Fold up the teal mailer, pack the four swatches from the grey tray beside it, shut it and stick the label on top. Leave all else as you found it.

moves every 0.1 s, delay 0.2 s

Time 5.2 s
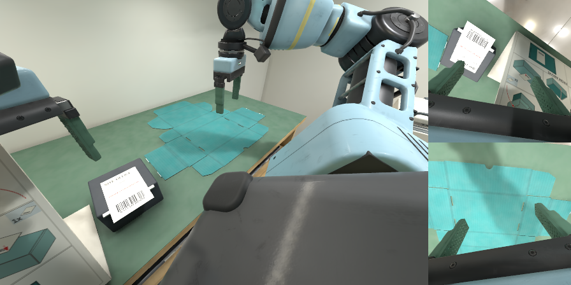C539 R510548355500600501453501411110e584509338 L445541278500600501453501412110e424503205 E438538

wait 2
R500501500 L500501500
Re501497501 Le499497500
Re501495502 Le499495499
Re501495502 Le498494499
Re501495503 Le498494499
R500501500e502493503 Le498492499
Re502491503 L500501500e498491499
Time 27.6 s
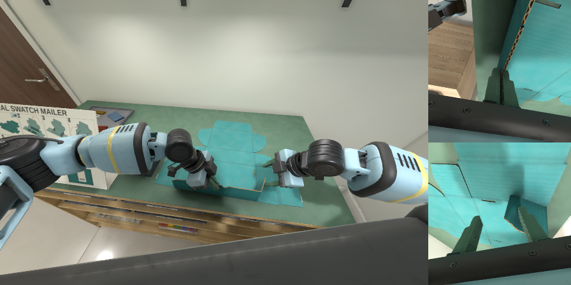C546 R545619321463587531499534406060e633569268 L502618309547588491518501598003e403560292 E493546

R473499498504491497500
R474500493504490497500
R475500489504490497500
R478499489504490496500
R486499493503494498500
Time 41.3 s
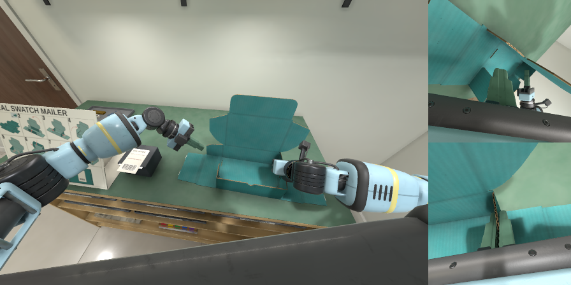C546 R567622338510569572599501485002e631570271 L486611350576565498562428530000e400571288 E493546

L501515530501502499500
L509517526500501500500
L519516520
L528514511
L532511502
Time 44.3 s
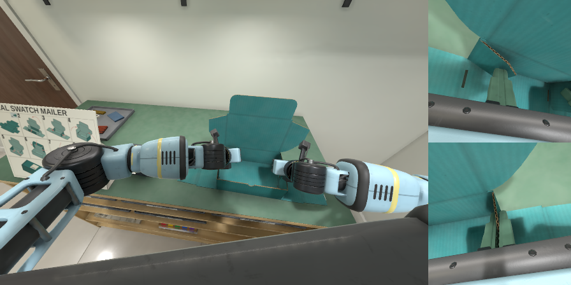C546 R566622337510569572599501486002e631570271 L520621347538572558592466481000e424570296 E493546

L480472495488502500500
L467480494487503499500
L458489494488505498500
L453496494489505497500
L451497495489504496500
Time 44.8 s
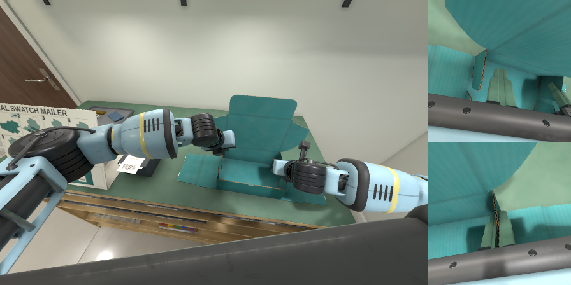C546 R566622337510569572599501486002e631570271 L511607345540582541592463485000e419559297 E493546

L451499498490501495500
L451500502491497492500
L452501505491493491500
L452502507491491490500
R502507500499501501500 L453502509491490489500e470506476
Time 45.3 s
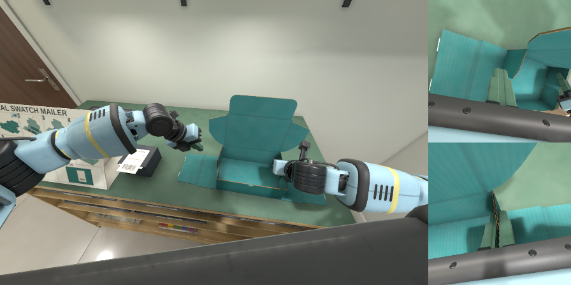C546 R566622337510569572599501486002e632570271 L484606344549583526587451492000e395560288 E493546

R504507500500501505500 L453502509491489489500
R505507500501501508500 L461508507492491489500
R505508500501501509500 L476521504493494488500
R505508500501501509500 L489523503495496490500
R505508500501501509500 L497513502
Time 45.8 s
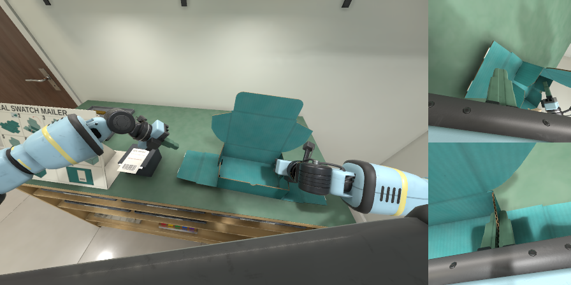C546 R567622337505568573599508486002e634568268 L462607348560576523576436514000e380565276 E493546

R505508500501501509500
R505507500501501509500
R504507500501501506500
R503507500500501503500
hold
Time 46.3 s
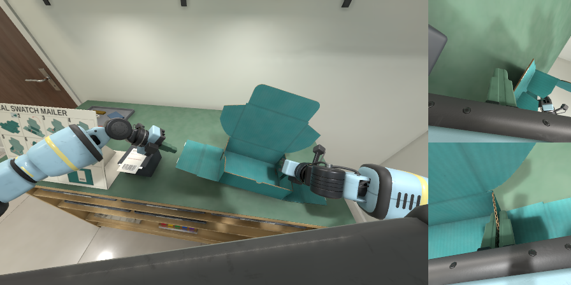C546 R569622337492566575595527486002e638565261 L459613348566572522569430519000e379570273 E493546

hold
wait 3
L501499500
hold
hold
hold
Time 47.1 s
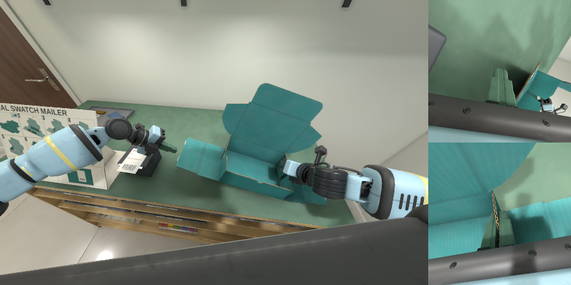C546 R569622337491565575595528487002e638564260 L459613348566572522569430519000e379570273 E493546

L514502498503503501500
L528504496506507502500
L535504495507508502500e513501512
R501506500499501499500 L532503495506507502500
R499506500498501494500 L521501497504505502500
R498506501497501490500 L509501499502502501500
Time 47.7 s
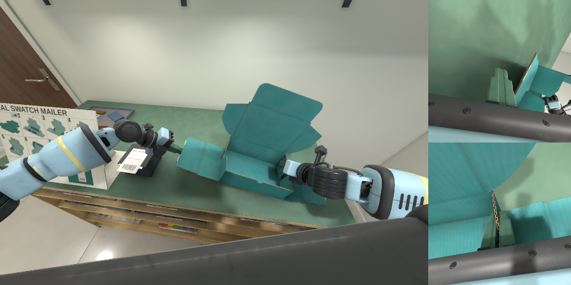C546 R569622337491565575595528487002e638564260 L469614347566572522572431508000e383570276 E493546

R497507501497501488500 L503500500
R496507501497500487500 L503500500
R496507501497500487500 L503499500501501500500
R496507501497500488500 L504498500501501500513
R498507501498500492500 L509492498502502501500
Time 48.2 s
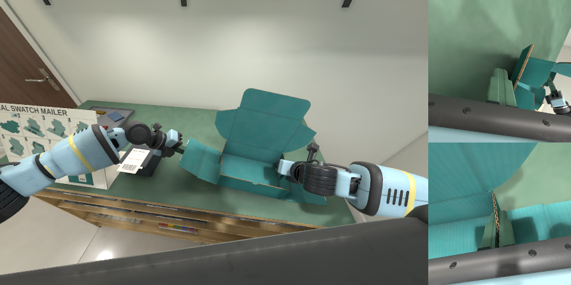C546 R568622337503568573598512486002e635568266 L475614346566572522573432503000e385571278 E493546

L516486497503504501528
R501507500499500499500 L521485497504505501500
L523488497505505502523
L524492497505506502500
L525495496505506502522
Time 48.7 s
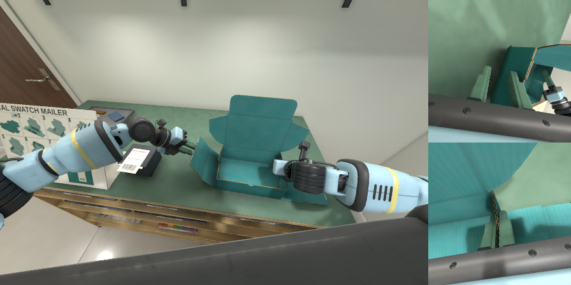C546 R567622337510569572599501485002e632570271 L480610345566572522574433496029e388569281 E493546

L526500496503504500500e513499510
L526504496501501498511e513502508
L525508496500500498500e514505507
L525507496499500498500
L526508496
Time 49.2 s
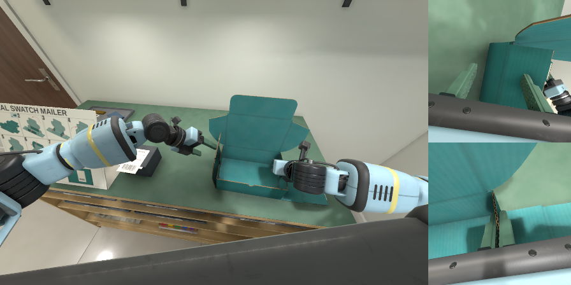C546 R566622337510569572599501485002e631570271 L495607342567571522574434485075e395568286 E493546

L525507496500500500500
L522506496501500501500
L518506497501500502500
L514507498501500504500
L511506499501500507495
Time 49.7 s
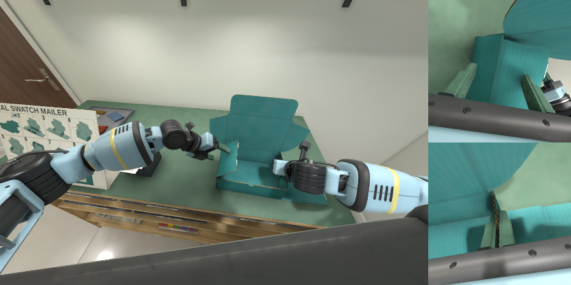C546 R567622337510569572599501485002e632570270 L506611340568570522573433486074e403571289 E493546

L507506500502500510500
L503506500502500513496
L501506500502500514500
L501506500503501514495
L501507501503500514500
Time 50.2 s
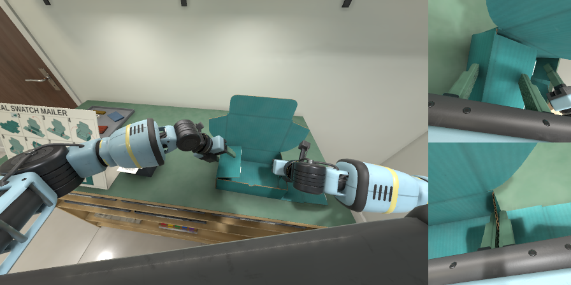C546 R567622337510569572599501485002e632570271 L512614339557579524582445484066e411568293 E493546

L501508501503500514495
L499509501502500515500
L499511501502500514493e522488506
L499512501503500514500
L499513501503500514488
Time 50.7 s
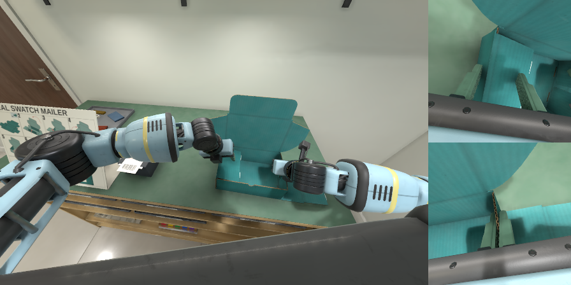C546 R566622337510569572599501485002e631570271 L512617339534589529594470481056e421561297 E493546

L496516502502500513500
L498518501501501511490
L497520502501500509500
L498519501501500505490
L497511501
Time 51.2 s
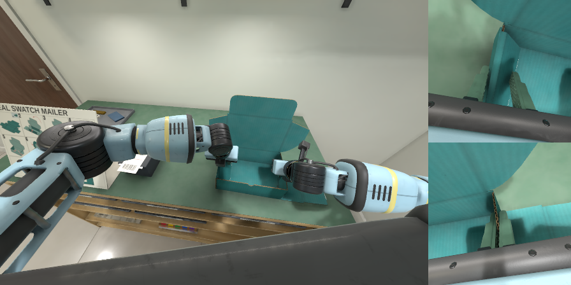C546 R567622338510569572599501485002e631571271 L509624340511594533598495481032e431558299 E493546

L498506500499501500486
L497503500
L496502500499501501490
L495501500500500502490
L495500501500500502491
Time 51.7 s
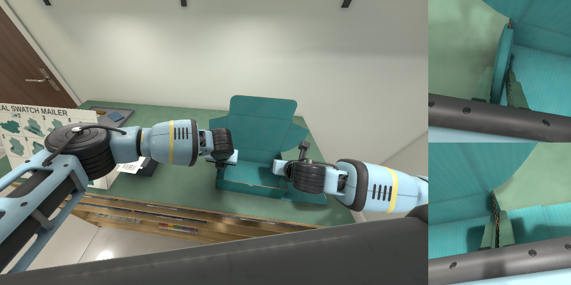C546 R566622338510569572599501485002e631571271 L508627340508594534598499481021e432559299 E493546

L496500501500501502491
L497501501500501501493
L499501501500500501495
L499501500500500501495
L499501500500501501495
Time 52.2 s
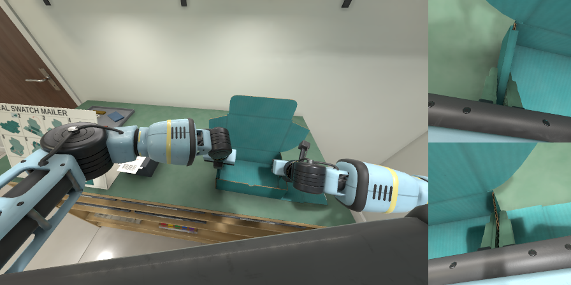C546 R566622337510569572599501485002e631570271 L506627340507594534598499481009e430559299 E493546

hold
L500501501500501501507
L499500504502501502500
L499499507505501503500
L499498510507500504500
L498498509508500504507
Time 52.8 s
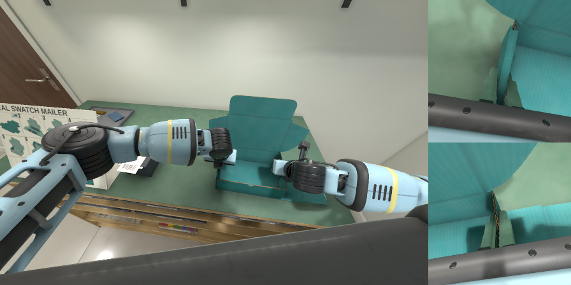C546 R566622338510569572599501485002e631570271 L506627340506594535598501480009e431558299 E493546

L498502507506499503507
L498507504503499502507
L499510502
L499512501501499502507
L499514501
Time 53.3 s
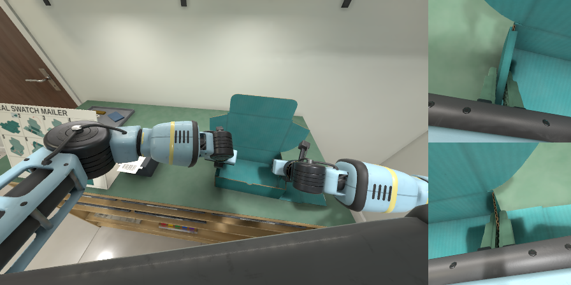C546 R566622338510569572599501485002e631571271 L506626343504591542598505480012e432558299 E493546

L499515501499499502507
L499515501
L499516501
hold
hold
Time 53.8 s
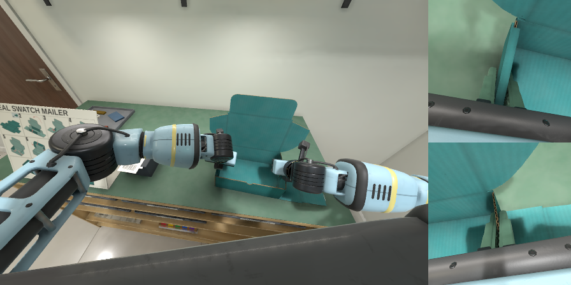C546 R567622338510569572599501485002e631571271 L506629344504591542598505480013e433560299 E493546

L499513502
hold
hold
L500510502503499499490
L502507502503499498500
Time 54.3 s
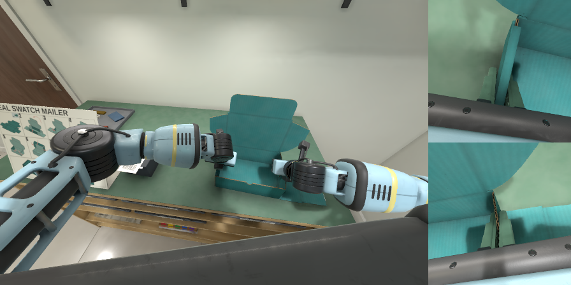C546 R567622338510569572599501485002e631571271 L506630344503591540598505480013e433560299 E493546

L502504501503500497494
R501506501499500499540 L503501501503500498495
R501504501499500499540 L503501502503500499495
R499500500500500500534 L503501502504500500495
R493497496501502502500 L502501501
